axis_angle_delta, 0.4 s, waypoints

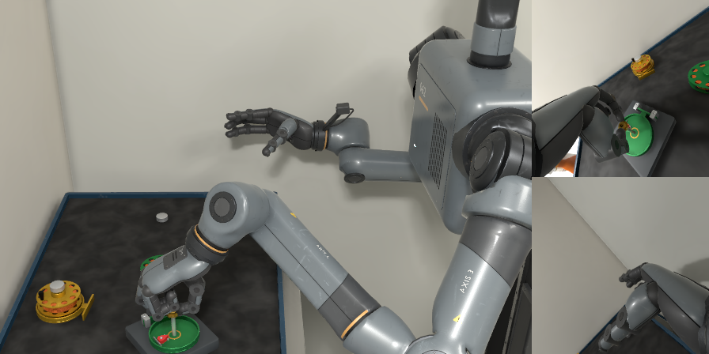R 422 -244 166, 81 58 -6, 58 -79 21, 96, tips 17 -13 122, 29 106 123, 6 107 125, -18 107 121. L 564 186 67, 0 0 -100, -99 -11 0, 5, tips 17 -29 108, 25 -57 110, 6 -45 64, -14 -43 57. Base. Camera 471 1053 783, -6 -87 -48, -100 6 0

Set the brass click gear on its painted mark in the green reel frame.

right position: 0.0 0.0 0.0
left position: 0.0 0.0 -0.3; rotation: 0.11 0.78 0.61 0.1; gripper: 0.0; thumb: 0.2 -1.3 -0.6; index: -0.1 1.2 -0.8; middle: 0.0 0.0 0.1; ring: 0.0 0.0 0.0
base: 0.0 0.0 0.0
